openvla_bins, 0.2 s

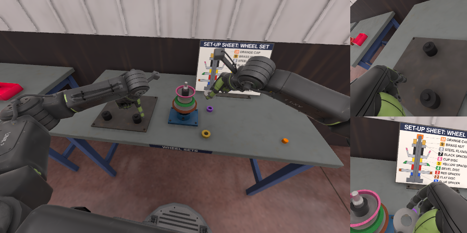R 148 -100 537, -43 44 78, 41 -68 61, 28, tips 15 17 124, 15 75 125, 7 45 63, -10 43 55, -22 42 51. L -193 -32 600, 0 67 74, 79 46 -41, 71, tips 15 12 123, 15 -104 124, 6 -44 74, -10 -40 66, -21 -39 60. Base. Camera 1343, 0 -67 -74

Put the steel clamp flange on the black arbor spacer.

108 103 117 127 127 127 33 128 128 128 128 128 128 128 128 128 128 128 128 128 128 128 128 128 128 128 128 128 188 128 128 128 128 128 128 128 128 128 128 128 128 128 128 128 128 128 128
